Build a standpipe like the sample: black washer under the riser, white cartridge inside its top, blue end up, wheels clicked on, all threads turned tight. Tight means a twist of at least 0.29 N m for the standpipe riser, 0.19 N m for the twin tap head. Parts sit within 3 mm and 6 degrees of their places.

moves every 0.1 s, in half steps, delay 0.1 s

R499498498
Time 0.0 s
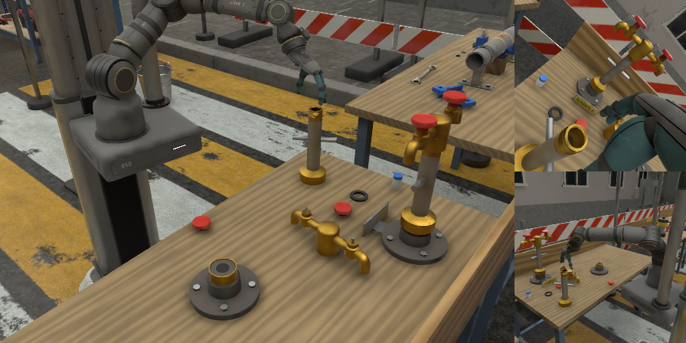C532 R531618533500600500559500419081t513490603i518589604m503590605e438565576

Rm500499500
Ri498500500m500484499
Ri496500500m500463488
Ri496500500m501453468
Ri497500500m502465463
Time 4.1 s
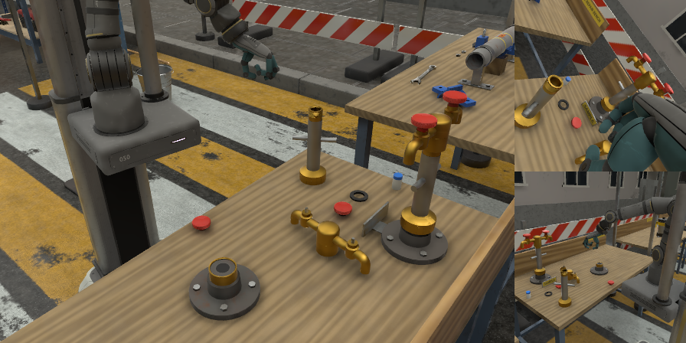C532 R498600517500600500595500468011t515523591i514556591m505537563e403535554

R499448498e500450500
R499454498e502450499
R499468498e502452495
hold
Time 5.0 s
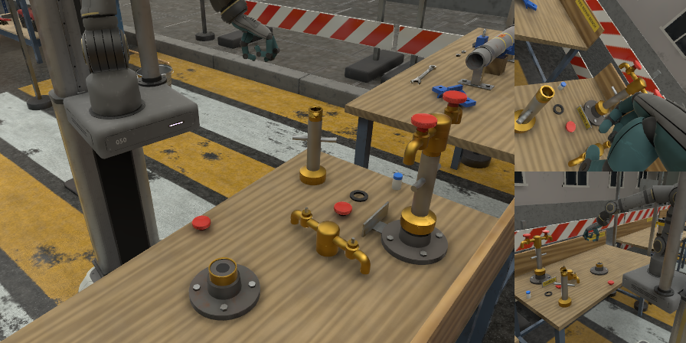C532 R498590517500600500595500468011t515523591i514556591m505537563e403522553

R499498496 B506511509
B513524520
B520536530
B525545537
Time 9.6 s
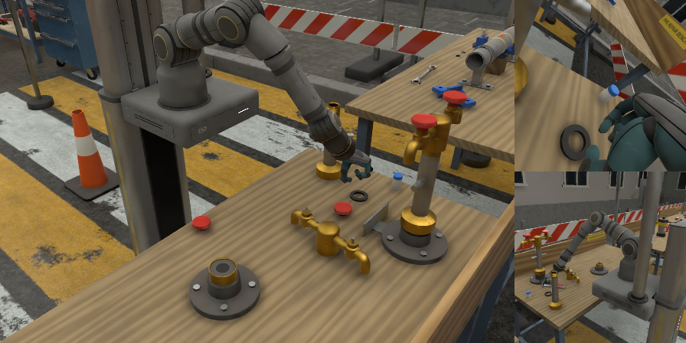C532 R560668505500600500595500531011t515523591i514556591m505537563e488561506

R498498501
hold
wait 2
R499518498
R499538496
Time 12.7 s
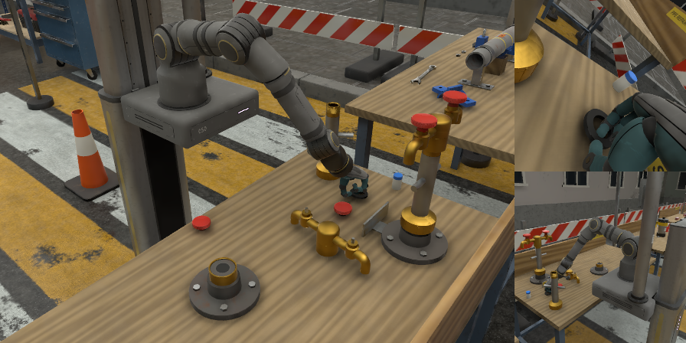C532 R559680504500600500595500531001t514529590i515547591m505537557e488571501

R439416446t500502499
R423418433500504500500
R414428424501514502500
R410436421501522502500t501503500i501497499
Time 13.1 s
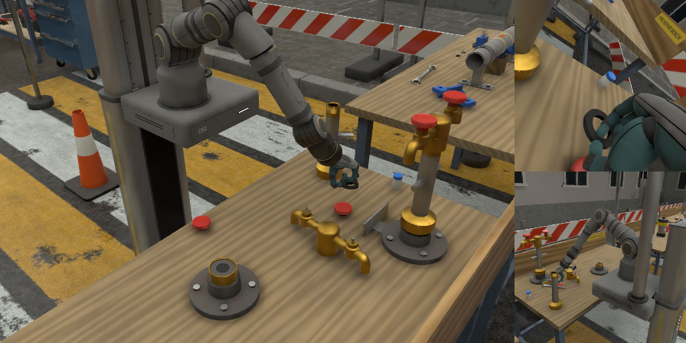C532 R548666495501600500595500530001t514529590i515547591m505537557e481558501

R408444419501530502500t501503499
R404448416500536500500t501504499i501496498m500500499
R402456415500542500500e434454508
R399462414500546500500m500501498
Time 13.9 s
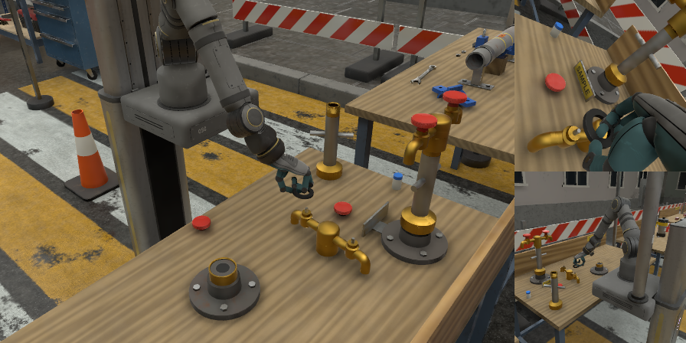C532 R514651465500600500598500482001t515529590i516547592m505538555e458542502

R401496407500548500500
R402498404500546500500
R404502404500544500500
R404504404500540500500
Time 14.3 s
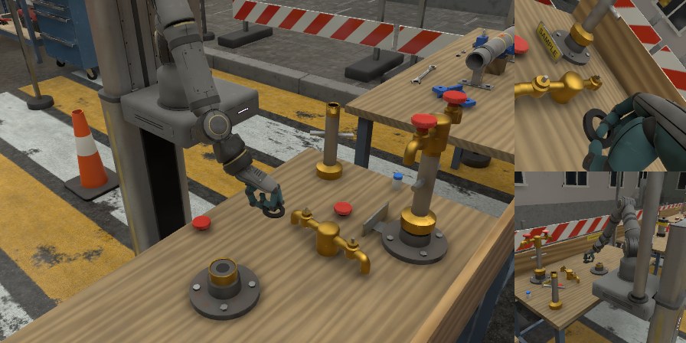C532 R497650448501600500589500454001t515529590i516547592m505538555e450542500

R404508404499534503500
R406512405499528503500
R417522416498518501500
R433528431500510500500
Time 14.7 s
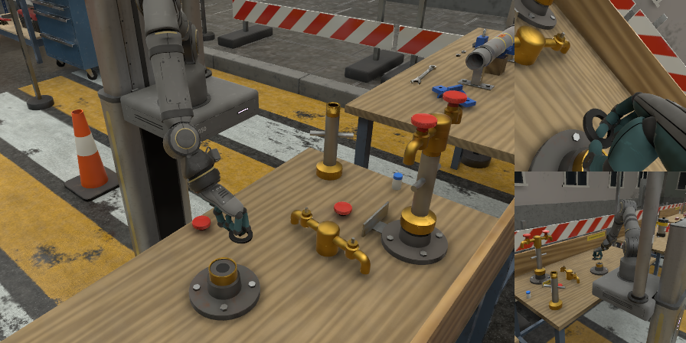C532 R480652432500600500578500437001t515529590i516547592m505538555e447546497

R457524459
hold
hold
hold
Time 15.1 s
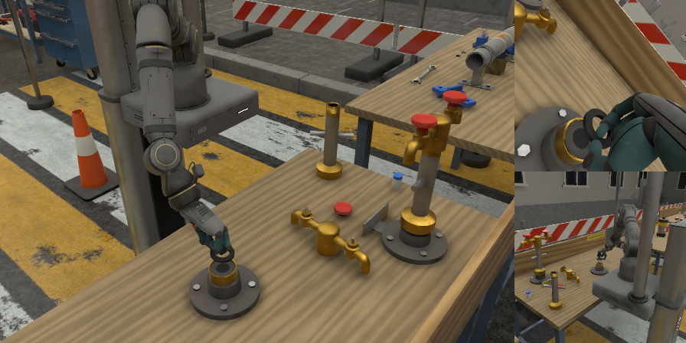C532 R473656425500600501576500435001t515529590i516547592m505538555e445552492

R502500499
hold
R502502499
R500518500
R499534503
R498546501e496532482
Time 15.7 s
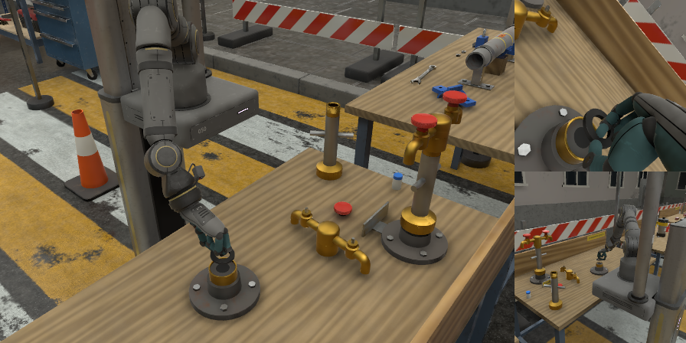C532 R473658425500600500576500435001t515529590i516547592m505538555e445553492

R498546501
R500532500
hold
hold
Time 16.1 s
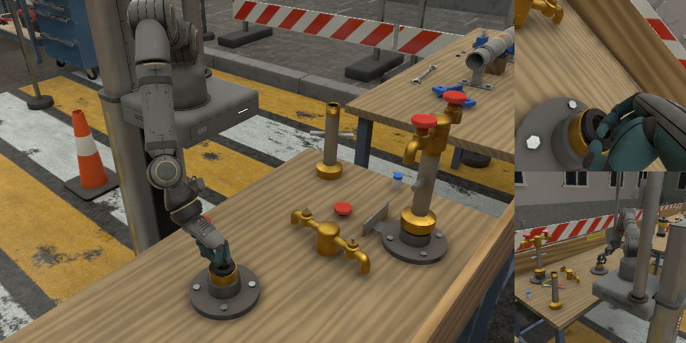C532 R473665425500600501576500435001t515529590i516547592m505538555e444558489

Rt501503499
Rt501502499i500497498m500499501
Ri500498499
Rt500501500i500499500m500500501
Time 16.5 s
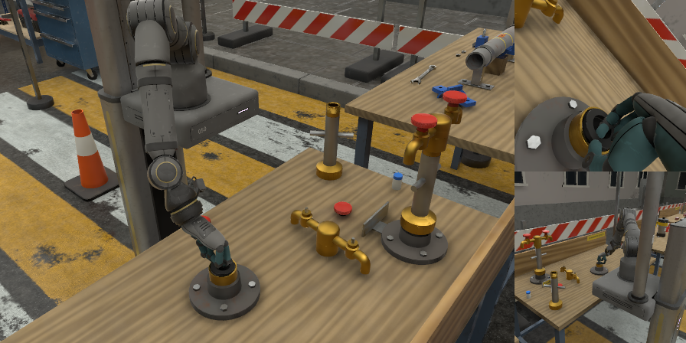C532 R473665425500600500576500435001t515529590i516547592m505537555e444558489

Rt499500500i500501500m500501499
Rt499499500i500502500
Rt500498500i500502500
Rt500497500i500503500
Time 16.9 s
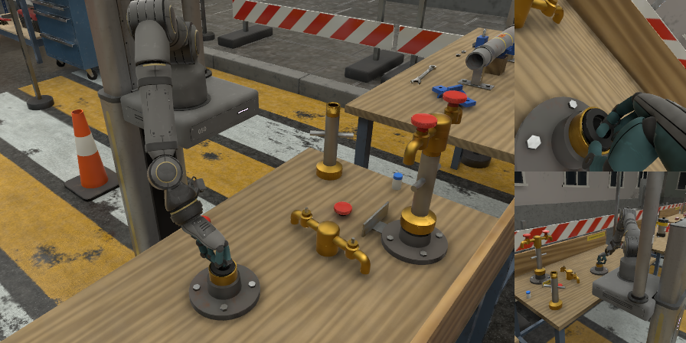C532 R473665425500600500576500435003t514528591i516549592m505538554e444558489

Rt500496500i500505500m500500501
Rt500498500m500499504
Ri499502500m500499506
Ri499501500m500499506
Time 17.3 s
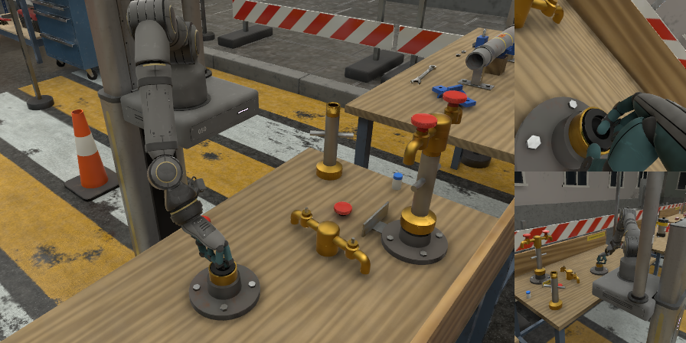C532 R473665425500600500576500435008t514525591i515553592m505537557e444558489

hold
Rm500500502
hold
Rm500500501
R500498500
R500490500
R503478501
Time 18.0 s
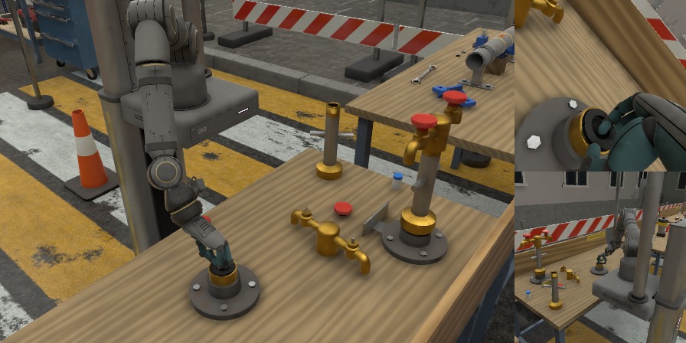C532 R473665425500600500576500435008t514525591i515554592m505536562e444558489

R507454506500496500500
R515432518500488500500
R533420543500472500500
R551424568500456500500
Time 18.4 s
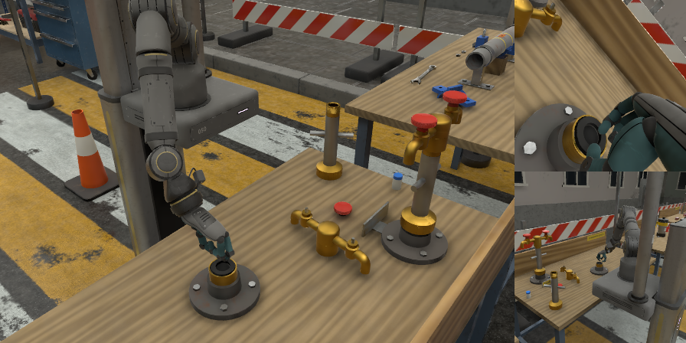C532 R474658426500600500578500437008t514525591i515554592m505536562e445553492

R567434588500442500500
R573442597502430499500
R576448600502422499500
R577454602503414501500
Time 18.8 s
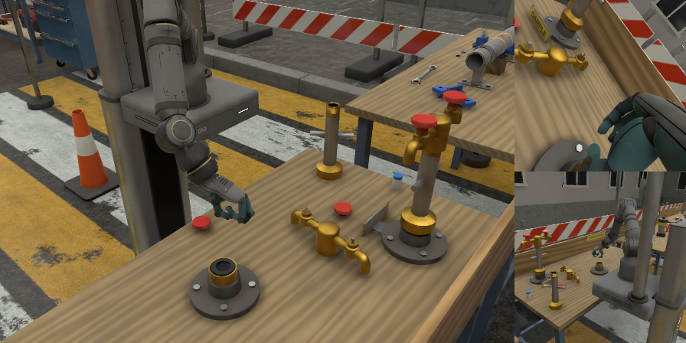C532 R484645439500600499593500464008t514525591i515554592m505536562e448543499

R579456603500410500500
R577458603500406500500
R577456603502402499500
R577456603503400501500
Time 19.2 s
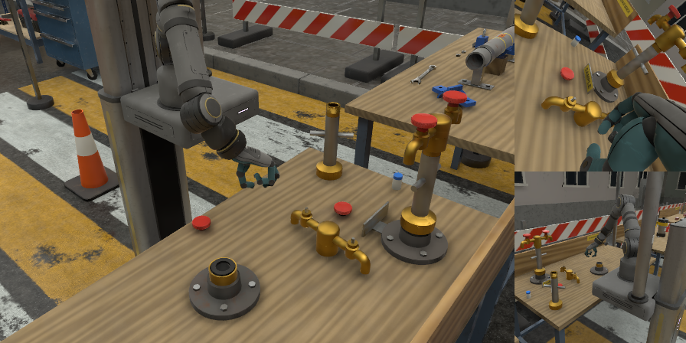C532 R498638457500600499599500516008t514525591i515554592m505536562e452538504

R576458606503400501500
R574460605502402499500
R571462608502406499500e548498520
R569464609502410499500
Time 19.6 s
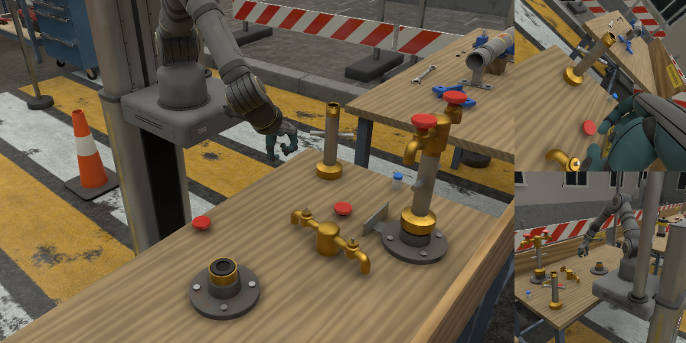C532 R511630475500600500572500569008t514525591i515554592m505536562e459537507

R569466611500416500500
R568468611500422500500
R566468612500428500500
R564470613502438499500
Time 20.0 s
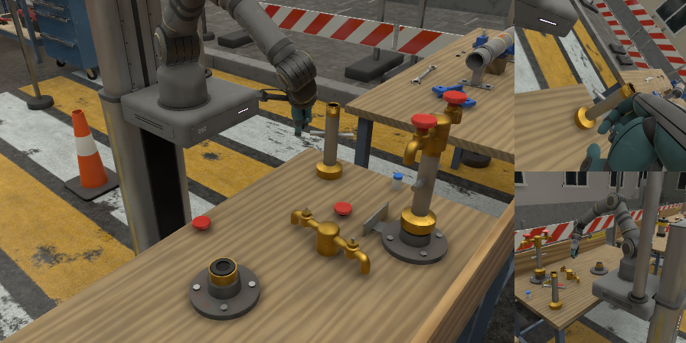C532 R523624495500600499527501596008t514525591i515554592m505536562e467537512

R565472615502456499500
R565474615500472500500
R565478615500486500500
R564484613
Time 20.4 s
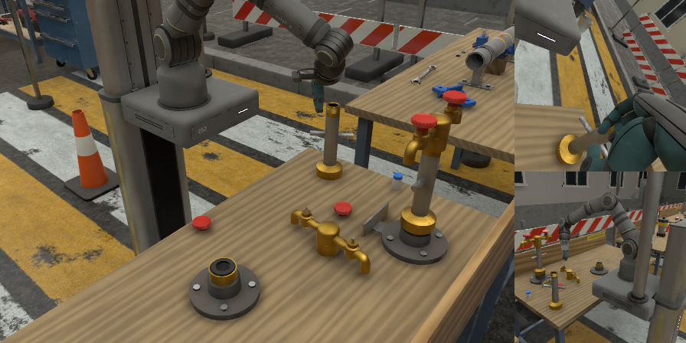C532 R535619515500600500497500600008t514525591i515554592m505536562e474537517

R558496602
R547506585
R529508553
hold
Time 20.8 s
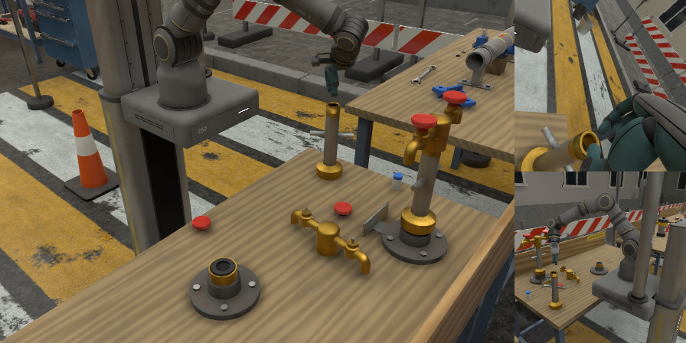C532 R545618534500600499494500600008t514525591i515554592m505536562e480538521

hold
R499500498
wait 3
R499500496
hold
hold
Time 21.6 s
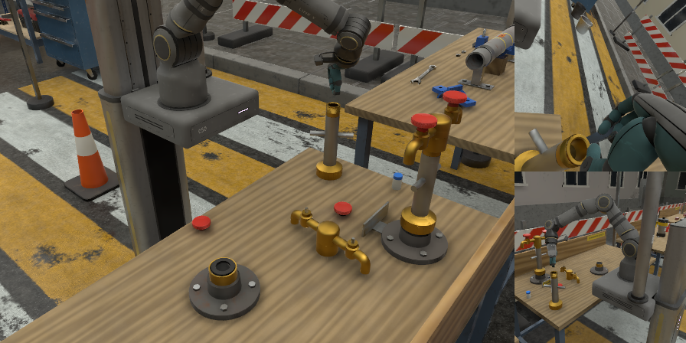C532 R547619537500600500494500600008t514525591i515554592m505536562e481538522

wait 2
Rt500498503i499503504m500500503
Rt500488511i499514512m499503518
Rt499475514i501527513m498521536
Rt499471509i504527507m498541537
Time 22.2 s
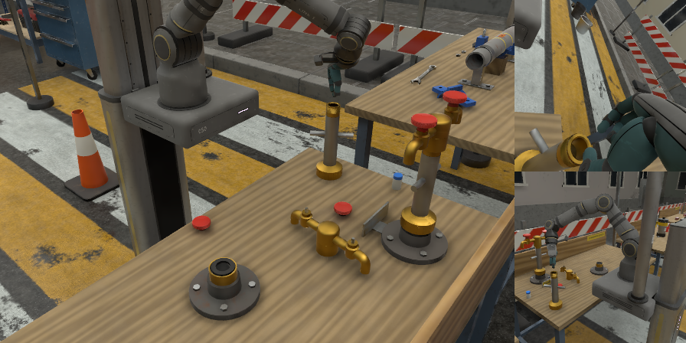C532 R547619537500600500495500600020t515518598i513564601m505537574e481539522

Rt499477502i504520500m499549523
Rt499487498m500531507
Rm500517500
hold
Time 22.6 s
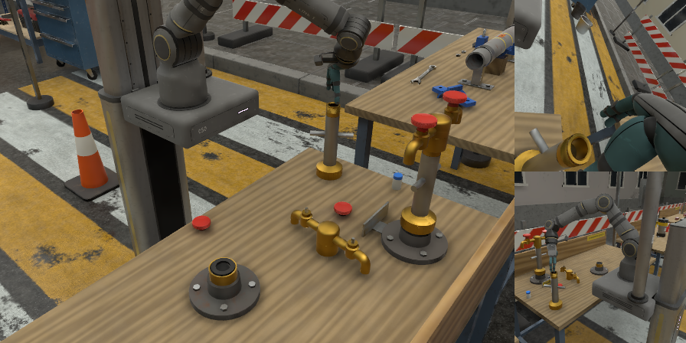C532 R547619537500600500495500600081t513491604i517589604m503584605e481539522

Rt500499500m500504500
hold
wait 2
R499504498t500503501i500497501m500499500
R500526500t500510501i500491501m500494500
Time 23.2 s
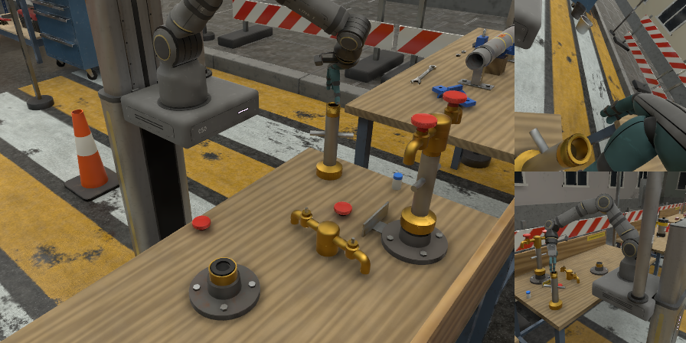C532 R547619537500600500495500600081t513489603i517589604m503589605e481539522

R500552500t500511501i500486501m500488500
R501574502t500512500i501488500m500488500
R501584502t500504500i501496500m500494500
R498582501t500504500i500498500m500495500
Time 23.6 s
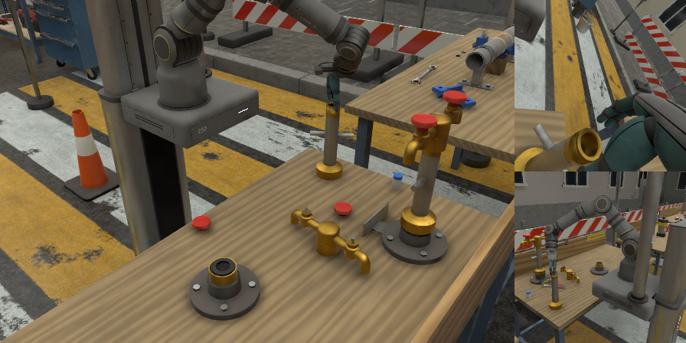C532 R547626537500600500495500600064t513501605i517576605m503579605e484541520

R498572501t500504500i500497500m500498500
R497546499t500502500i500499500m500498500
R500522500t500503500i500499500m500499500
Rt499500500i500501500
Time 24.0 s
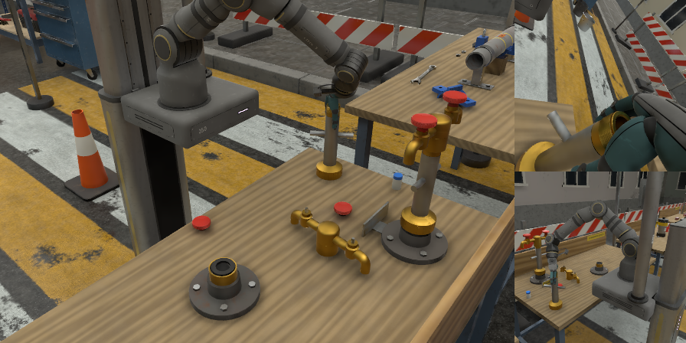C532 R547639537500600500494500600056t513505605i518573605m503575605e488547518

Rm500499500
Rt500499500
R497498499t500502500i500497500m500497500
Rt500504500i500495500m500495500
Rm500495500
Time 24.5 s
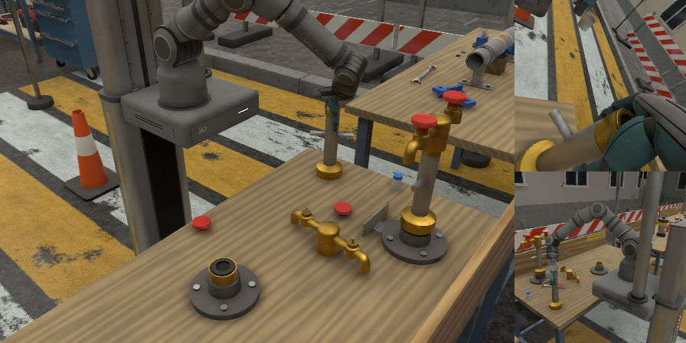C532 R547640537500600500495500600053t513506605i518572605m503573605e488548517

Rt500504500i500495500m500495500
Rt500504500i500495500m500495500
Rt500504500i500495500m500495500
Rt500504500i500495500m500495500
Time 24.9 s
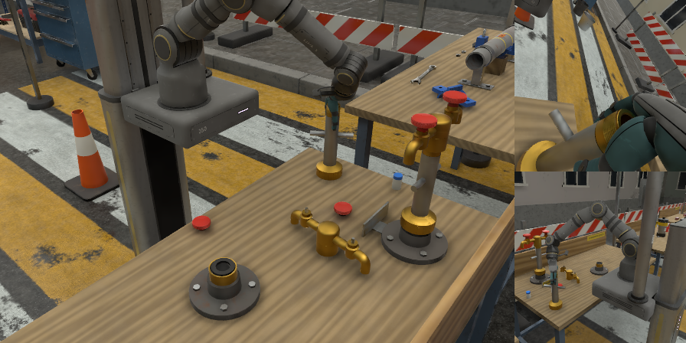C532 R547640537500600500495500600042t513511605i518566605m503566605e488548517

Rt500504500i500495500m500495500
Rt500504500i500499500m500495500
Rt500504500m500500499
Rt500504500m500501500
Rt500505499i500495499m500497499
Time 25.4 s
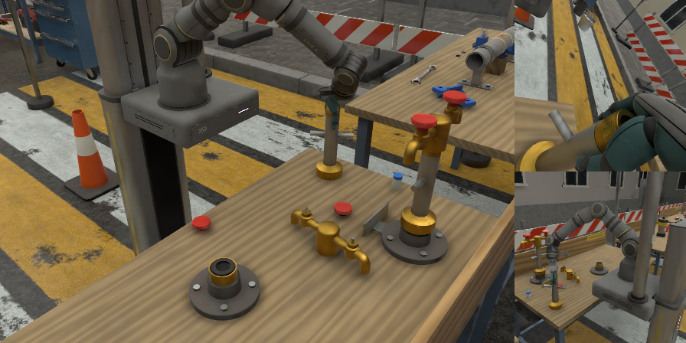C532 R547640537500600500494500600035t513516605i518564606m503563605e488548518

Rt501513497i500488498m500492499
R499500498t501517496i499486497m500491498
R499496496
R497478493t501517496i499487497m501492498
R492458486e485476510
R474440460t502520495i500486497m501491498
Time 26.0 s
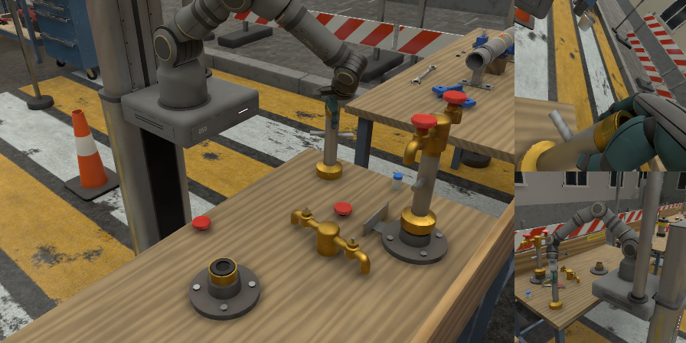C532 R547639536500600500495500600031t513517605i518561605m503561605e488547517

R454432434t502523493i500485496m500491497
R438430408500508500500t502526492i499483496m500490497
R432438398501516502500
R428448395501530502500i499483495
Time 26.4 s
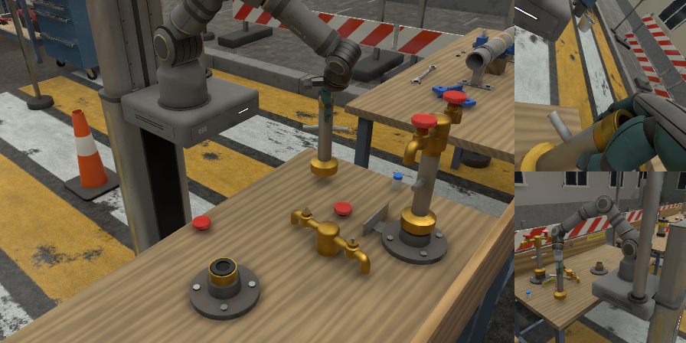C532 R539628525500600500497500600031t513517605i518561606m503561606e480541517

R428458393500540500500
R428462393500552500500
R427464391500558500500
R429466390500566500500
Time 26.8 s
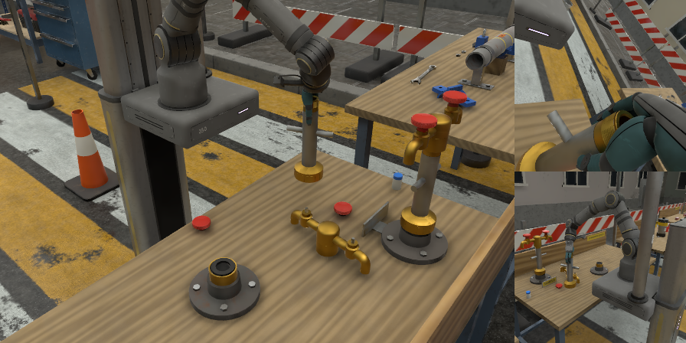C532 R527621506500600500522500597030t513517605i519560606m503560606e469534516

R429466390500570500500
R429468390501574502500
R429470390501576502500
R430474387500578500500
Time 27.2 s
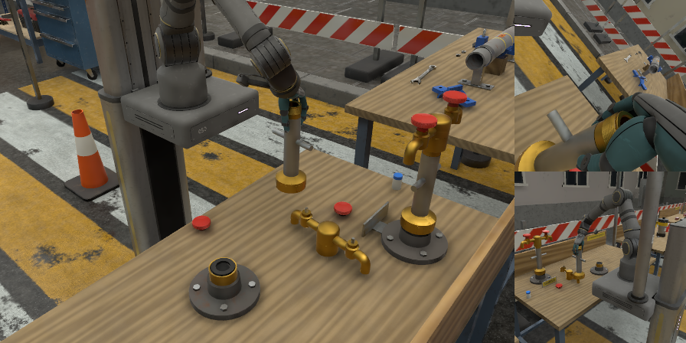C532 R514616487500600500561500579030t513517605i519560605m503560606e459531516

R430478387498578501500
R432482387498576501500
R432486387498574501500
R433490384500572500500
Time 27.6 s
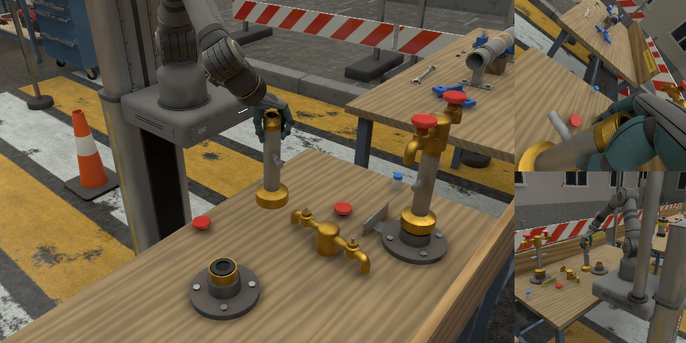C532 R502614467500600500590500543030t513517605i519560605m503560606e453530516

R431492385500568500500
R431496385500564500500
R431498385498558501500
R434502386498550501500
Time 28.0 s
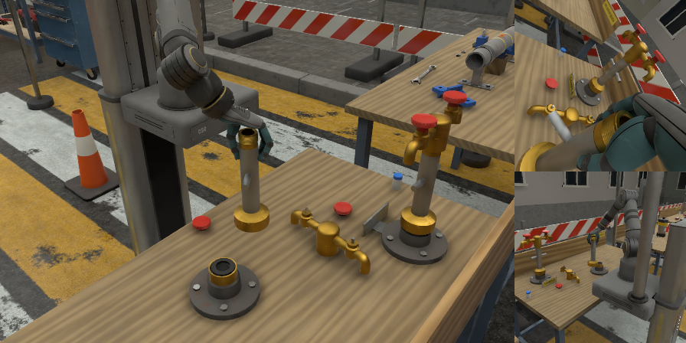C532 R490613446500600501600500503030t512517605i519560605m503560606e450532512

R435508390498538501500
R444518402498524501500
R453524420
R471518451
